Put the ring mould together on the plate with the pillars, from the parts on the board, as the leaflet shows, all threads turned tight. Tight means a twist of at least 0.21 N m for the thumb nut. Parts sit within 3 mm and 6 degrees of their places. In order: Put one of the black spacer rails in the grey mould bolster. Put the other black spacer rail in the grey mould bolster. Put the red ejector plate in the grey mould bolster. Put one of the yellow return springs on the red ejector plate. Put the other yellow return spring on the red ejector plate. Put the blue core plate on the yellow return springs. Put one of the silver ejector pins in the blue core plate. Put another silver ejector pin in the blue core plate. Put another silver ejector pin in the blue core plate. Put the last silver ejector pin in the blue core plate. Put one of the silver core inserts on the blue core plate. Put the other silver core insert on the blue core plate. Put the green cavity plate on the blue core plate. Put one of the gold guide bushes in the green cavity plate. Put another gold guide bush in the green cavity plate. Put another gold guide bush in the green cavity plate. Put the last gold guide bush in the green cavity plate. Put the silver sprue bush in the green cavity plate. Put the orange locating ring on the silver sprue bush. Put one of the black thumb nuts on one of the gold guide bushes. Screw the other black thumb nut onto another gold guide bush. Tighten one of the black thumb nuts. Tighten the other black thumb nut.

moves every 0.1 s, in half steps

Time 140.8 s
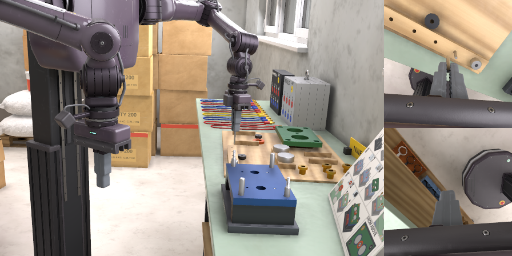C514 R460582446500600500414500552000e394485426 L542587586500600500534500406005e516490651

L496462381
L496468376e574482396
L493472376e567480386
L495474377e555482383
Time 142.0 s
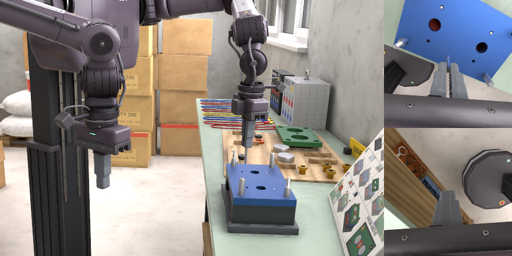C514 R460582445500600500414500552000e394485426 L540577506499600500534501406005e536480575

L496520410
L496526432
L500530463
L500528489
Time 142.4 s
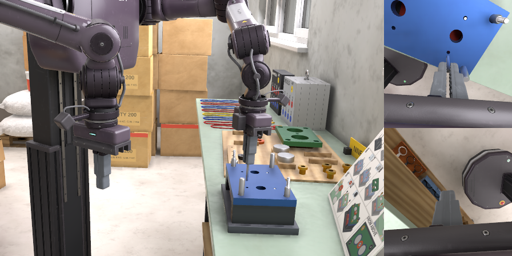C514 R460582445501600500414500552000e394485426 L540583490500600500533501406005e529486559

L500516500
hold
hold
hold
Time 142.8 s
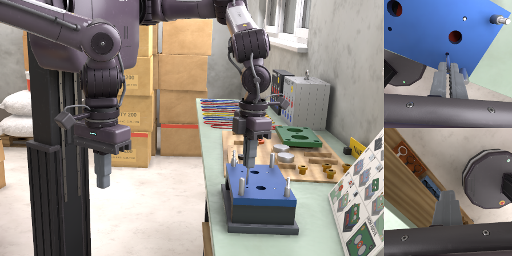C514 R460582445501600500414500552000e394485426 L540584490500600500533500406005e529487558

hold
hold
L499498507
L500498508
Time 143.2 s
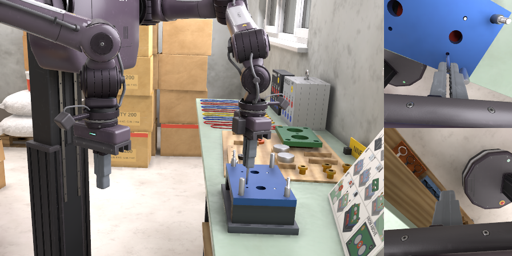C514 R460582445501600500414500552000e394485426 L540584490500600500533500406005e529487558

hold
hold
hold
L499502504
L499506504
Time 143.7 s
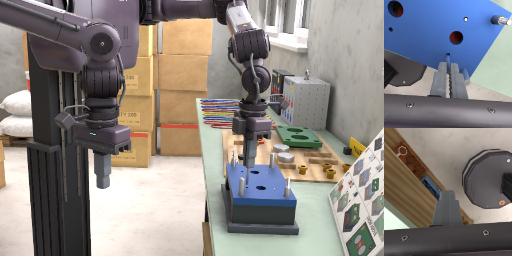C514 R460582445501600500414500552000e394485426 L540585490500600500533500406005e529487559

L499508504
L499508504
L499506504
L499506501
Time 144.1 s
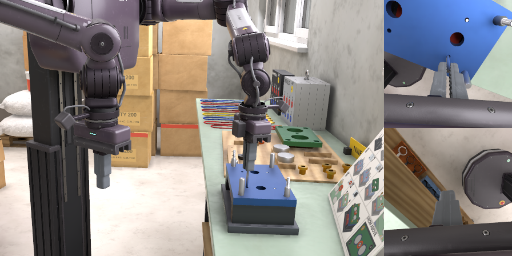C514 R460582445500600500414500552000e394485426 L540587490500600500533500406005e529488559

L499508501
L499508504
L499508504
L499508504
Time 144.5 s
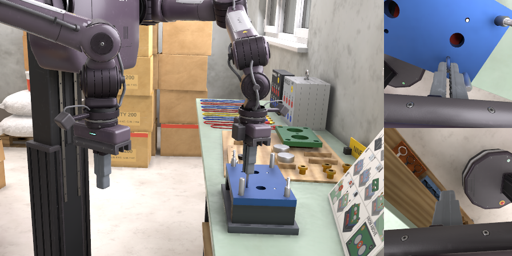C514 R460582445500600500414500552000e394485426 L540589490500600500533500406005e529489558

L499506504
hold
hold
hold
L500522503
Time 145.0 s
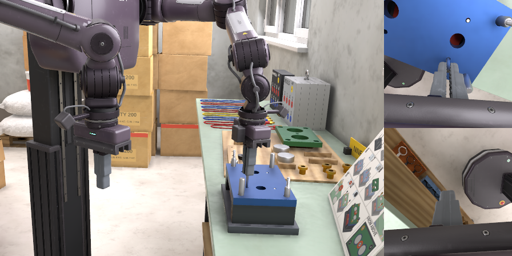C514 R460582445500600500414500552000e394485426 L540590490500600500533500406005e529490558

L500542503
L497540503
L499526501
L499514504
